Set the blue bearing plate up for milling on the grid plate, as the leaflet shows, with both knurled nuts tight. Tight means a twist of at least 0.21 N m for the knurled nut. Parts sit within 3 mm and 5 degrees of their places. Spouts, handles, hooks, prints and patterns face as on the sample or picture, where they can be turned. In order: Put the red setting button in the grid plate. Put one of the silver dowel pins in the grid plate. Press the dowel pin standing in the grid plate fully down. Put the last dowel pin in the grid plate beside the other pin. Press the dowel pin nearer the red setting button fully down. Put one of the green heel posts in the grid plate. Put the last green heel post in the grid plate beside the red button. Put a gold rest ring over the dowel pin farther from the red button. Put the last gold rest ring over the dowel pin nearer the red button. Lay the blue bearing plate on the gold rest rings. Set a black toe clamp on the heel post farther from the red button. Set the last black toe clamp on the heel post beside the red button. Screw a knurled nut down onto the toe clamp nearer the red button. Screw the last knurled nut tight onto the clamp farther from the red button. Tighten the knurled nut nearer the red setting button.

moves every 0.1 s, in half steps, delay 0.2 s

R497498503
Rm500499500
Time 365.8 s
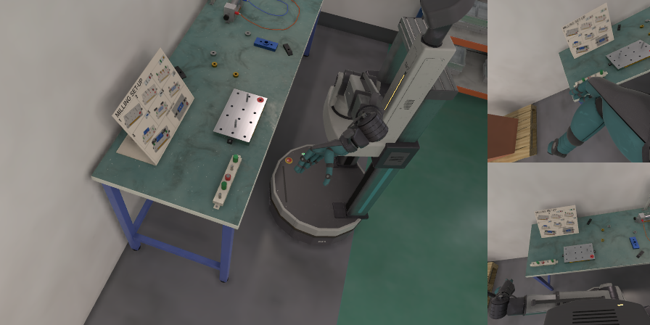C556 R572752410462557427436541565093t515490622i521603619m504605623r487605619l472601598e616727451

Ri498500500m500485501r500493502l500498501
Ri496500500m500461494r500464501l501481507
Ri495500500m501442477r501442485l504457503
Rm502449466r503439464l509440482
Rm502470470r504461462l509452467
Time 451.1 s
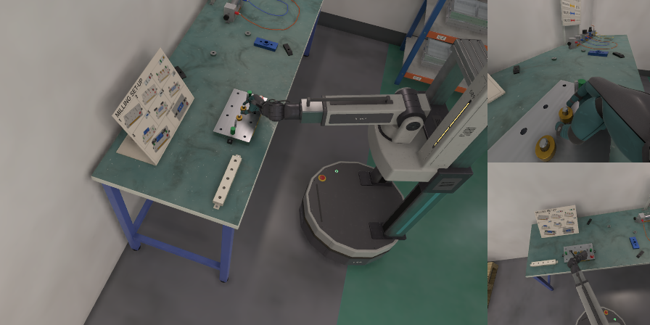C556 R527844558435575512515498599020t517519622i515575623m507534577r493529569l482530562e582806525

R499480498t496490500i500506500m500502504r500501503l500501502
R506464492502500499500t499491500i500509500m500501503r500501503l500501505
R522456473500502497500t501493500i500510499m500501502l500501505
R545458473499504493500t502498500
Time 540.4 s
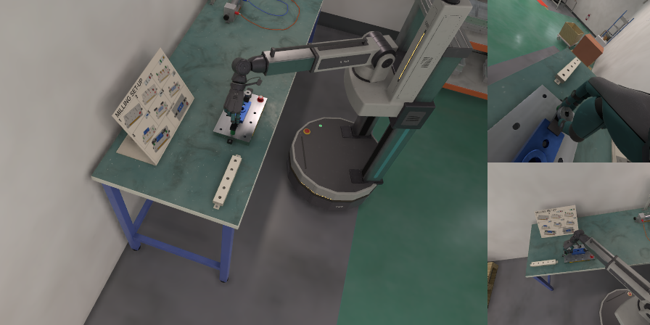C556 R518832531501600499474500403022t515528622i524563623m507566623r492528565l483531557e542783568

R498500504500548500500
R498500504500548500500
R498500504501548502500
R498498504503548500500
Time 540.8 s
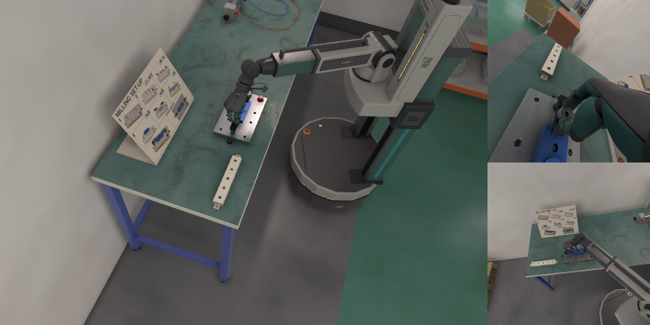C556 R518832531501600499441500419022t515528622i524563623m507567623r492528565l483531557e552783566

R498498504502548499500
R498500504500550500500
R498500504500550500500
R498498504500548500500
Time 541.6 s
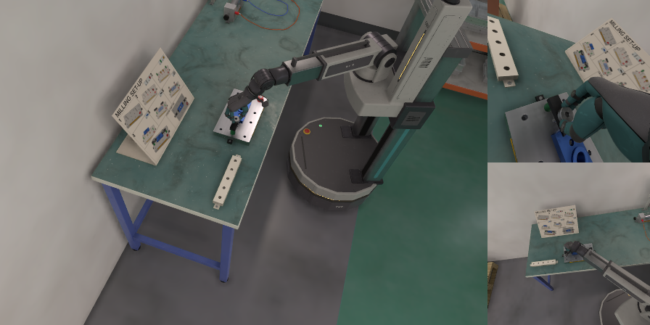C556 R517832530501600500402501478022t511528621i525562623m507567623r492528565l483531557e564783554

R499498508502520499500
R499498508502518499500t512531486
R498500507502518499500
R501500507502518499500
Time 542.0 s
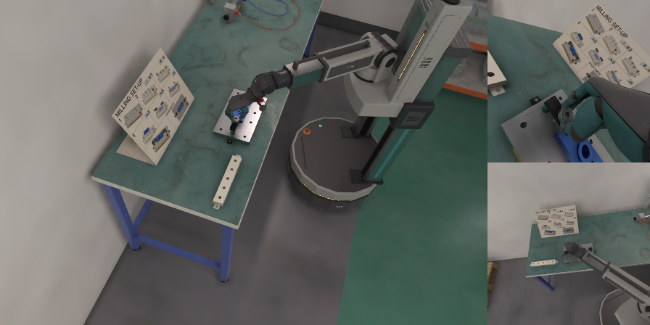C556 R517832530500600500400500496022t510528621i525562623m507568624r492529564l483531556e566783550

R501498507502518499500t513531486
R499498508502518499500
R500500503500498500500
hold
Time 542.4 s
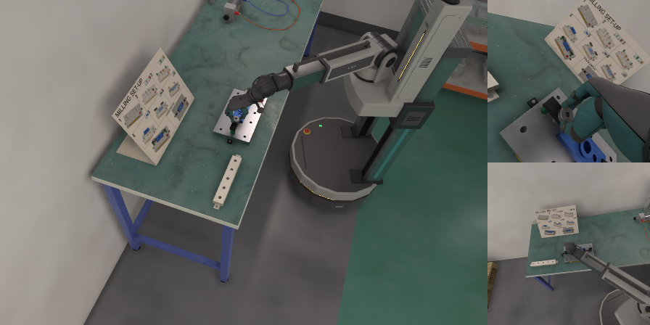C556 R517832530500600500400500507022t510528621i525562623m507568624r492529564l483531556e566783547

Rt514532486
hold
hold
R500498503500514500500
R498498501500524500500t514532485i496483495m498478491
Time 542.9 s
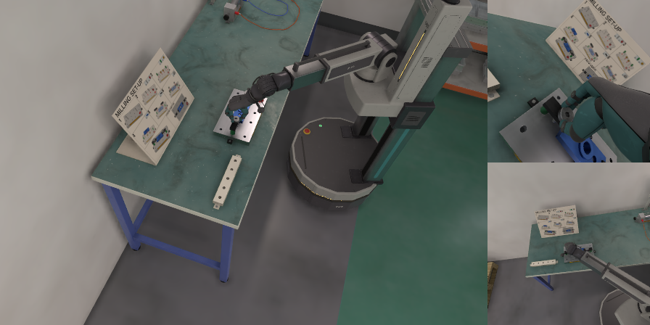C556 R517832530500600500400500504022t512528622i524562623m507567623r492529564l483531556e566783547

hold
R500498503500506500500
Rt516533485m499479491
hold
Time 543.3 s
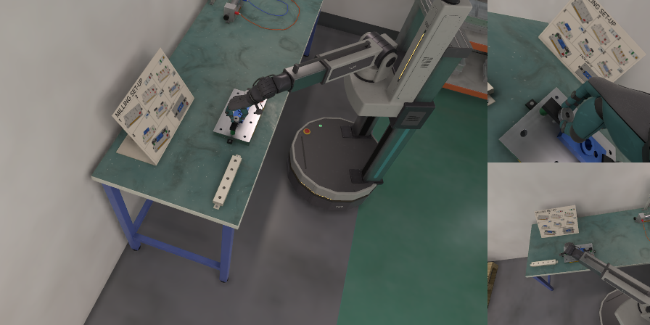C556 R517832530500600500401500514022t511527621i524561623m506567624r492529564l483531556e566783544

Rt513526490i497488497m499484494r500500499
Rt505509498i499496499m500495498l500500501
R500496503t500499500i500501500m501500500r499500500l499500500
Rm501501500r499500500l501500500
Rt501499500i499501500r500500499l501500500
R500496503499502498500m500501500r501500500l501500500
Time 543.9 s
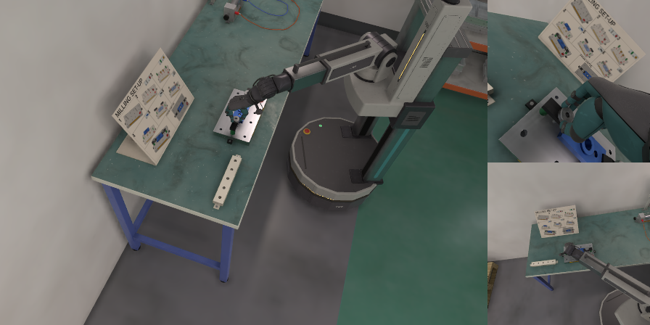C556 R517832530500600500401500514024t510526622i525562623m505568624r492529564l483531557e566783544

R500494503t501498499i499502500m500502499
R500488503t502495499i499510500m500506499r500500503l500500502
R500480503t503493500i500517499m500508499r499499505l500500508
R498474501t503492501i499514499m500508500r499502509l500500506
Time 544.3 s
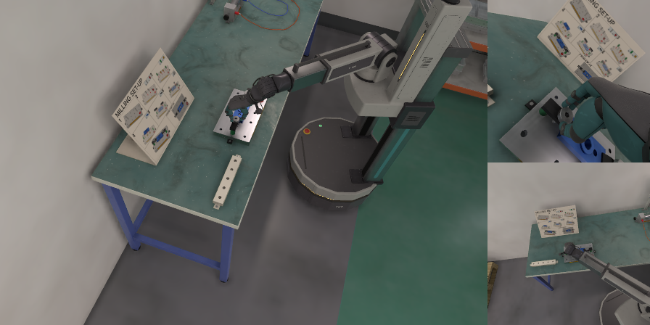C556 R517831530500600499401500515028t511525622i524565623m506570624r493529565l483531556e566782544

R498476501t502496501i500506499m500504500r499502507l499501509
R498484501i500499500m500501500r500501504l499501505
Rt501500500r500501503
Rr500501503l500501502
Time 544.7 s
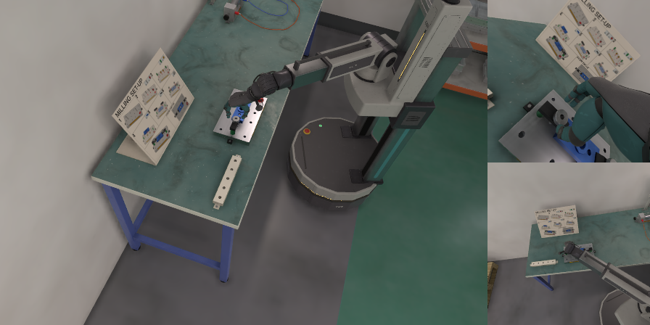C556 R517826530500600499401500515048t514517622i523580623m506579623r492530573l483531563e566778544

Rl500501504
R501500507500494500500r500501502
R511500535500468500500
R521502568502440499500
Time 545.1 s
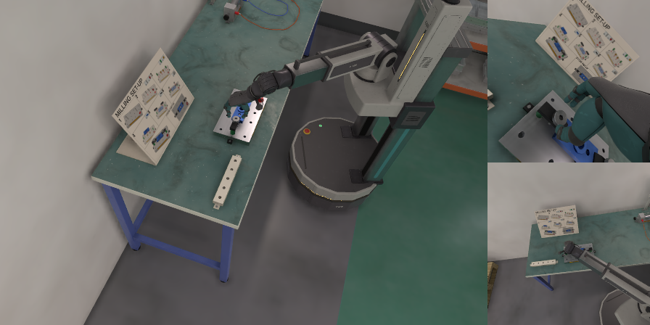C556 R517825530500600499401500515046t515517622i524578623m506579623r492531577l482532569e565777544

R528502592502418499500
R530500600500408500500
R531500605499404498500
R531502602499404498500
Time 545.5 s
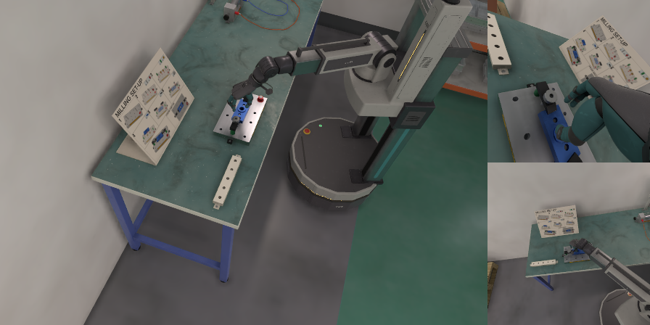C556 R522826545501600501406501466046t515517622i524578623m506579623r492532578l482532570e569778564

R529504593499412498500
R525508579499422498500
R513522549499438498500
R504534523500454497500
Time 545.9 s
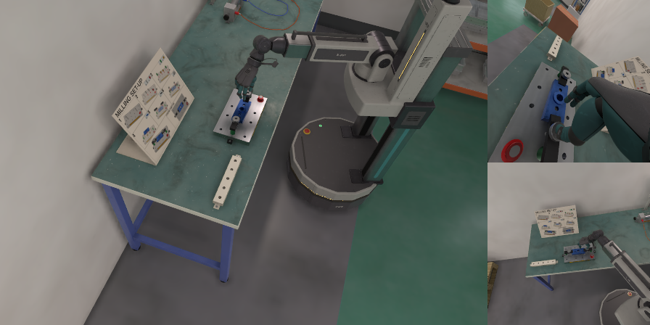C556 R529826566500600501449501414046t515517622i524578623m506579623r492532578l482532570e565778594

R501524507502474499500
R500508503
hold
R498500501500500497500
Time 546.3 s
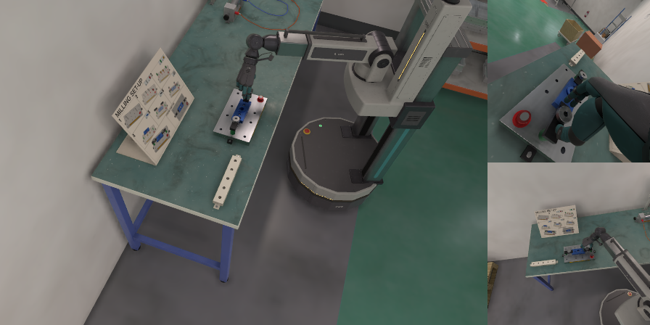C556 R530831570500600500476500403046t515517622i524578623m506579623r492532578l482532570e558783602

hold
hold
Rt500501500i500498500m500498500
R500502503t500504500i500495500m500494500
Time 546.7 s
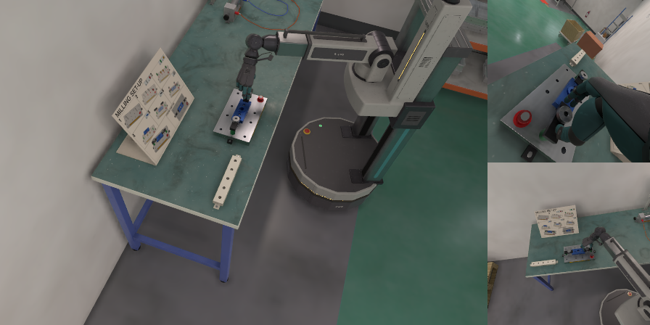C556 R531831570501600501476501403046t515517622i524578623m506579623r492532578l482532570e558783602

Rt500508500i500491500m500491500
Rt500510500i500490500m500490500
Rt500511500i500489500m500489500
Rt500510500i500489499m500489500
Rt500500499i500498500m500499500
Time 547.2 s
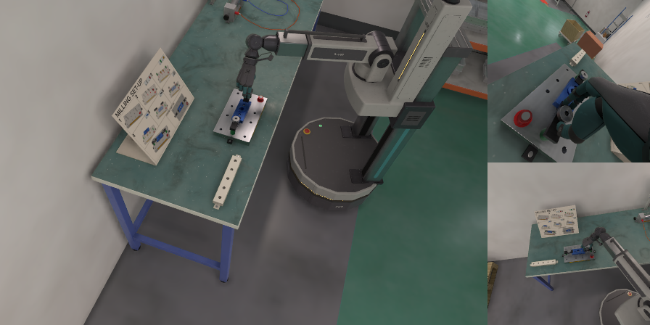C556 R531832571501600501476501403031t515523622i524569623m506570623r492532578l482532570e558783602

Rt501513495i498493498m500494496r500499498l501500499
Rt503525490i497488497m500488494r500499496l501499496
Rt504533486i497483495m499484493l502499496
Rm499484493r500499496l502499496
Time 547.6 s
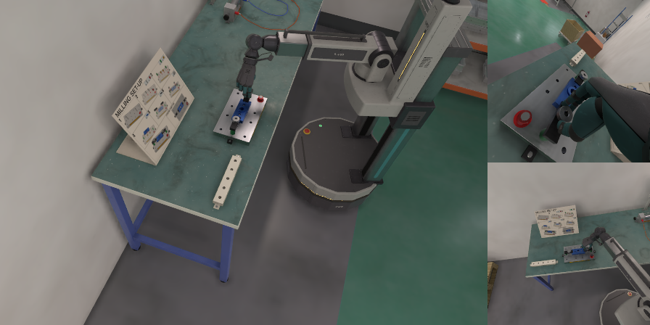C556 R531831571501600501476501403026t515525622i524565623m506566623r492531578l482532570e558783602

Rt504532486i498481495m499483493r500499496l502500496
R498498501500508500500t505532486r500499496l501499496
R498500501500546500500r500499496l501499496
R498500501501586502500r500499496l500499496
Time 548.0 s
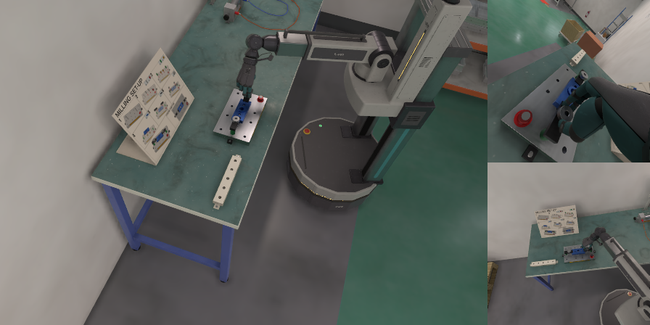C556 R531832571501600500476501403023t514527622i524565623m505565623r492530573l483531564e558783602

R500500503501602502500
R500500503501606502500r500499496l500500498
R498500501501608502500t507532486r500499496l500501498
R498500501501608502500
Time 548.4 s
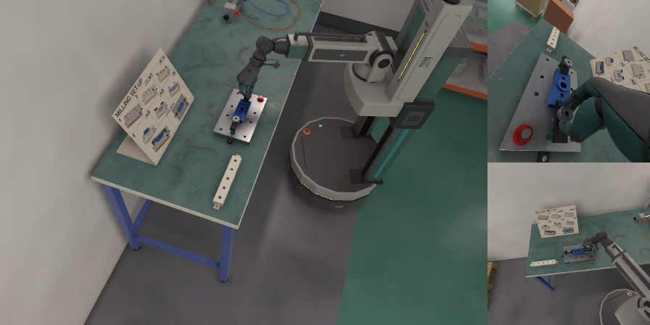C556 R531832571502600501430502429023t513527622i526564623m505565623r492529569l483530559e571783597

R500500503501608502500t508532486r500500497
R500500503501608502500
R500500503501608502500
R500500503502608499500t509532486m500482492r500501498
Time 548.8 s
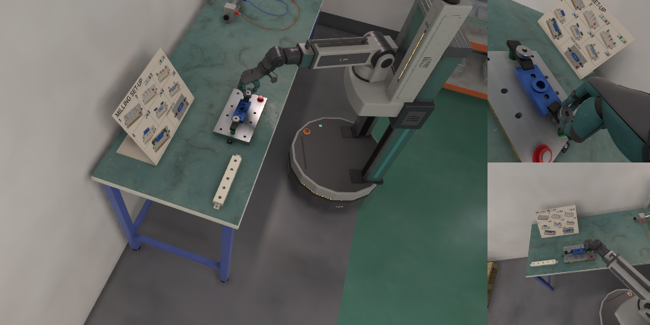C556 R531832571501600500400501503022t512527622i526564623m505566623r492528566l483531557e581783582

R500500503502608499500
R500500503502604499500
R500500500502580499500t509529488i495484495m499483493r499500498
R500500500502554499500t509532486i495482495m498482492
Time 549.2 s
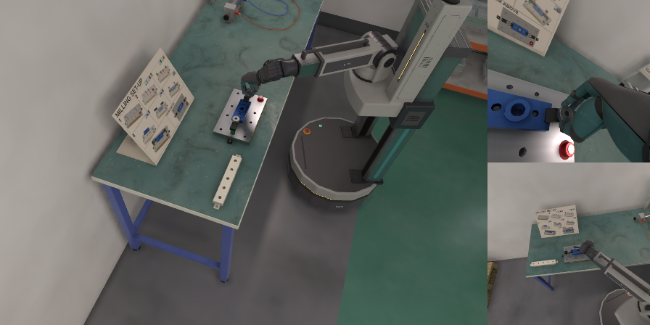C556 R530832571500600500434500575022t513527622i526563623m507566623r492529565l483531557e574783564

R501500502500542497500t510532486
R501500502500536497500
R501500502499522498500m500482492
R503500500
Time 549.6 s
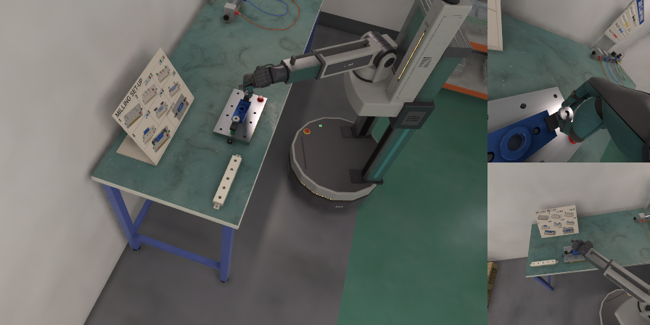C556 R530832571500600501476499597022t514527622i525563623m505566623r492529564l483531557e562783557

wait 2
R503498500t504517495i498491498m500491497r500500499
Rt499500500i499500500m499500500r501500500l501500500
Rt500499500i500501500m500501500r499500500l499500500
R502498499r499500500l499500500
Rt501500500i499500500m500500499l500500501
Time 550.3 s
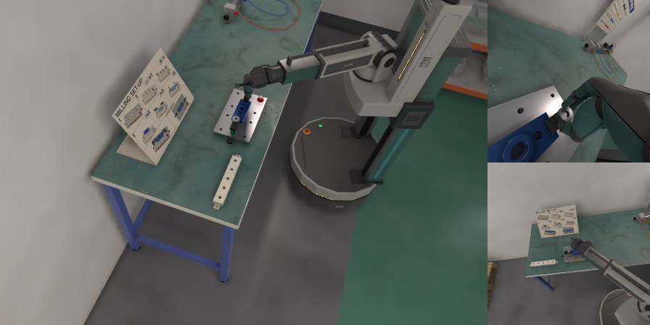C556 R530832571501600501486500599024t514526622i525563623m506566623r492529564l483531557e560783556

R500498500500494500500t500499500i499500500m500500499l501500500
R501498502500462500500t500496500i499504500m500504500l501500501
R501500502499428498500t500494500i499513500m500508500r500500503l500500506
R501500502499414498500t500492500i499516499m500511500r500502510l500500509
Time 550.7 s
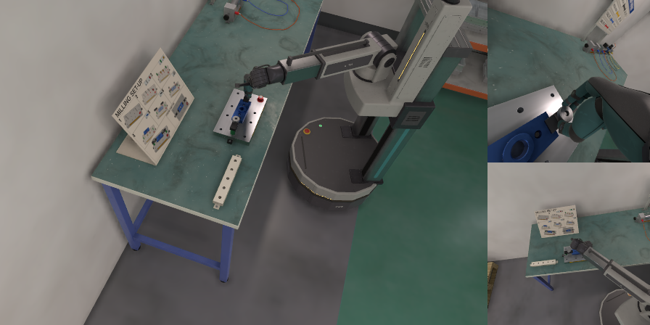C556 R530831571501600501485499599027t515525622i525566623m506568623r491529565l482531557e560783556

R498500501498410501500i499509499m500507500l500501510
R498500501498410501500t501497500i500501500m500502500l500501505
R498498501498410501500r500501503l500502504
R498498501498410501500i500498500r500501503l500501502
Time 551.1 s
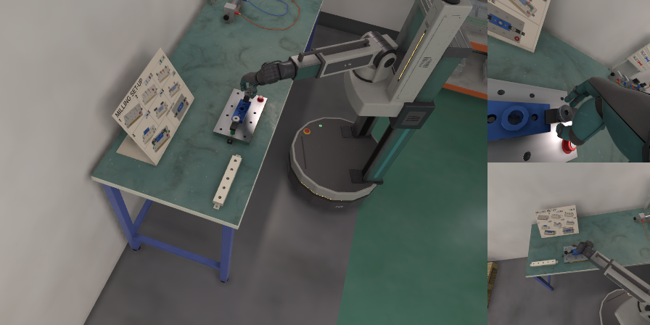C556 R531832571502600501432501573047t514518622i524581623m506579623r491530573l482531564e574783564

R498498504498410501500l500501502
R498498504498410501500l500500502
R498498504498412501500r500500501l500500503
R497498503497412503500
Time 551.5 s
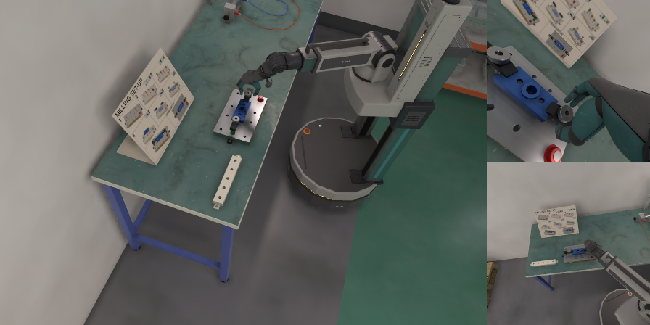C556 R531832570502600501401502515046t515517622i524578623m506578623r491531577l482532568e581783579

R497496503497416503500
R497496503497448503500
hold
R497498503498496501500
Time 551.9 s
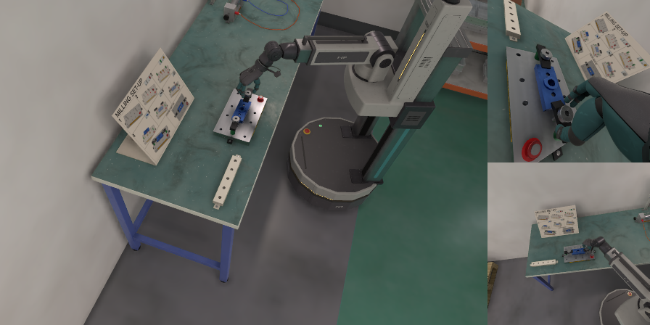C556 R531831570502600501412502452046t515517622i523578623m506578623r491531578l482532570e577783593

hold
hold
R500502503t500501500i500498500m501498500
Rt500504500i500495500m501494500
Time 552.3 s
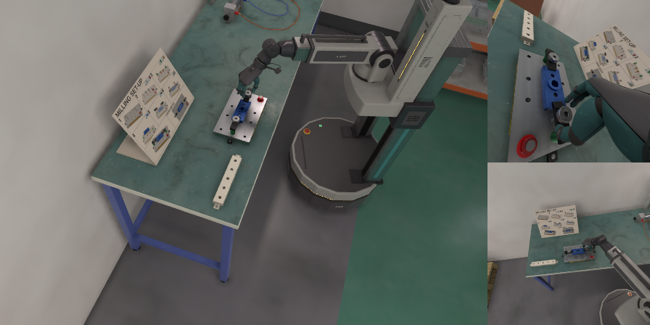C556 R531831571501600500417501445046t515517622i523578623m506578623r491531578l482532570e576783594

R497502503t500508500i500492500m500491500
Rt500510500i500490500m500489500
Rt500511500i500489500m500489500
Rt500510500i500489499m500489500
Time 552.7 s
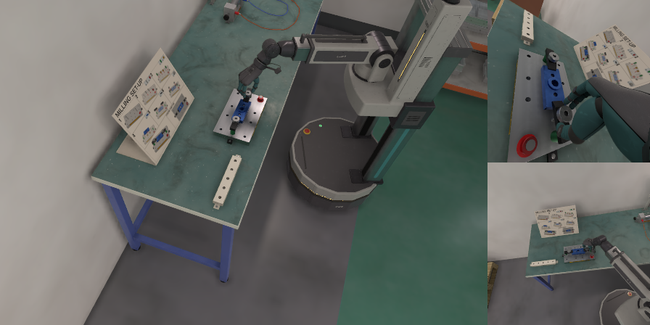C556 R530831571501600500417501445034t515522622i524572623m506571623r491531578l482532570e576783595

Rt500504498i500497499m500496498
Rt501516494i499492498m499491495r500499496l501500498
Rt503528487i498486496m499485492l502499496
Rt504531486i497484495m499483492r500499496
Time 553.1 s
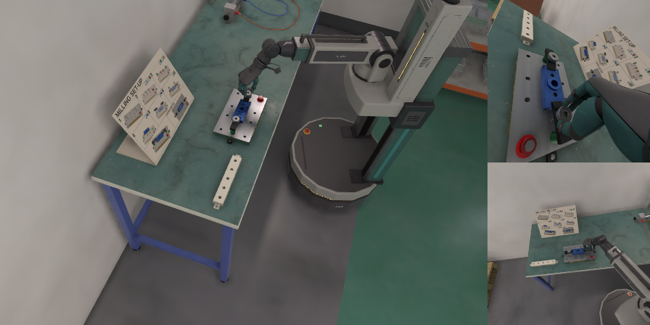C556 R530831571501600500417501445025t515526622i524567623m507566624r491531578l482532570e575783595

Rt504531486i497482495m499482492r500499496l502499496
Rr500499496l502499496
R498498501500504500500t503523491i498486497m500486495r500499496l501499496
R498498501500520500500t503522492i498487497m500487495r500499496l501499496
